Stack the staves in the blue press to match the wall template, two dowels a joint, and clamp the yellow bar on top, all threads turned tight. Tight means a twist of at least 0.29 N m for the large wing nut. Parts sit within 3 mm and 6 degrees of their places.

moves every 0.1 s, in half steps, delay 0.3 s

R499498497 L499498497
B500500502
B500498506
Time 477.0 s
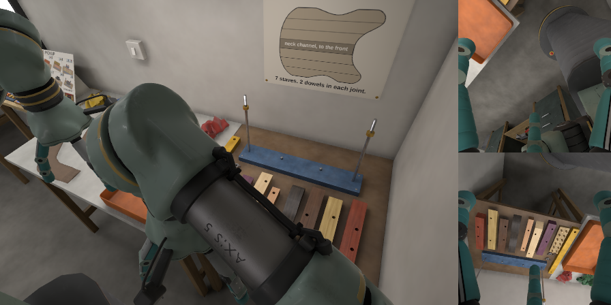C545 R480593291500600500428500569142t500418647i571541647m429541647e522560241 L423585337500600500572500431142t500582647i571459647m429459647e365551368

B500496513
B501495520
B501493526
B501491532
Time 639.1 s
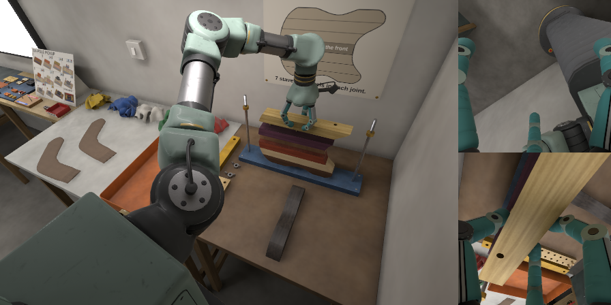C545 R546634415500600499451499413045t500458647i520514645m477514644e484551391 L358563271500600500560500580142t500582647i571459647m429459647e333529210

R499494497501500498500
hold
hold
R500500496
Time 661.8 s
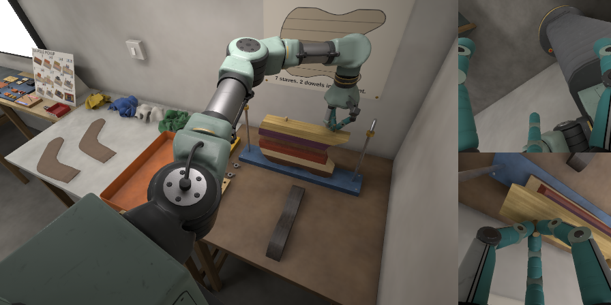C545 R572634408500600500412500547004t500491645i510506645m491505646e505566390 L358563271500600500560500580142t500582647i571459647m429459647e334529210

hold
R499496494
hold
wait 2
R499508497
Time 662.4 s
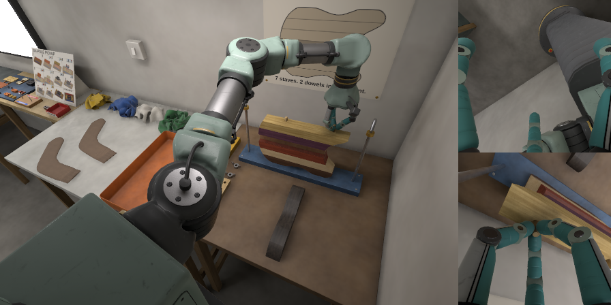C545 R572634408500600500412500547004t500491645i510506645m491505646e505566390 L358563271500600500560500580142t500582647i571459647m429459647e334529210

R499516497t500508496i489494494m511494494
R500514496t500503499i496498498m504498498
Rt500499500i501500500m499500500
Rt500498500i502501500m498501500
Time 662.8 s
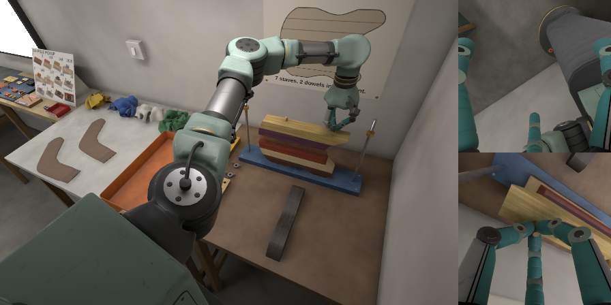C545 R572635408500600500412500547004t500491645i510506645m491505646e505566390 L358563271499600500560500580142t500582647i571459647m429459647e334529210

Rt500497500i502501500m498502500
hold
Rm499501500
hold
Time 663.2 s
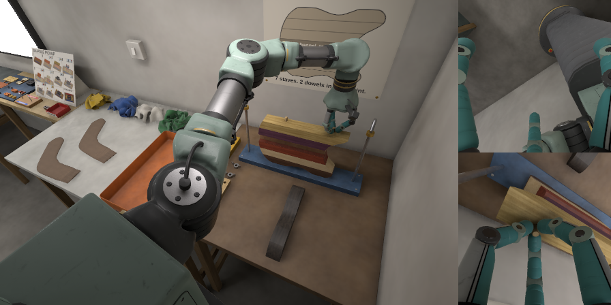C545 R572637408500600500412500547008t500489646i512506646m490506646e505567390 L358563271500600500560500580142t500582647i571459647m429459647e334529210

R499494497t500498500i502501500m498501500
R496474495
R486454489t500496500i503502500m496502500
R456458468t500488500i510506500m489506500
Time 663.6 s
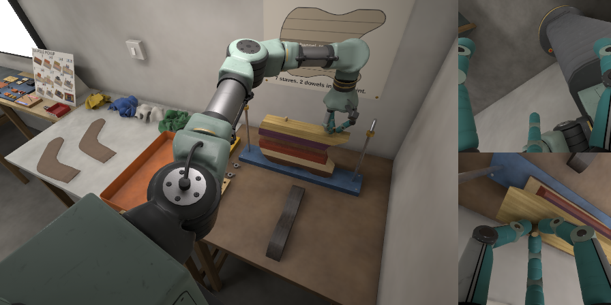C545 R572637408500600500412500547011t500487646i512507646m489507646e505567390 L358563271500600500560500580142t500582647i571459647m429459647e334529210

R425480446t500480501i517510501m482510501
R406502432t500475501i522513501m478513501e406468515
R404516427
R412530426
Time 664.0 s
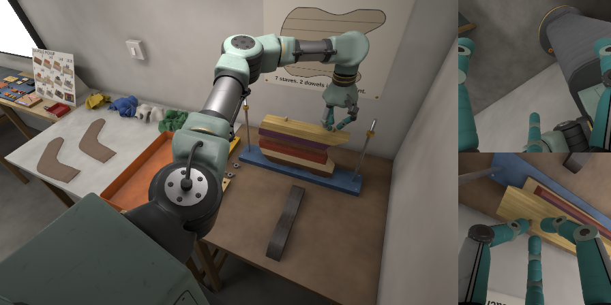C545 R569631406500600500412500547021t500481646i516509646m484509646e501564391 L358563271499600500560500580142t500582647i571459647m429459647e334529210

R419544426
R430558426499498502500i501501500
R439568427
R447578430
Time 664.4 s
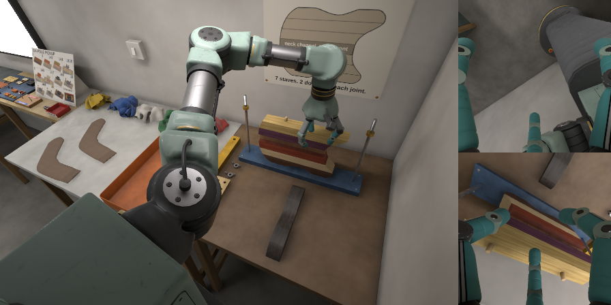C545 R551634393501600501412500547069t500457647i537521647m464521647e484559393 L357563271500600500560500580142t500582647i571459647m429459647e333529210

R451584432
R454586434
R456586435
R461584438
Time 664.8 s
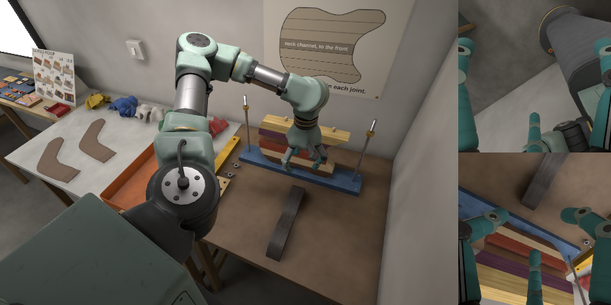C545 R539647380500600501411500546071t500456647i538522647m462522647e476562394 L358563271499600500560500580142t500582647i571459647m429459647e333529210

R465578446
R477568462
R487554480
R496532491
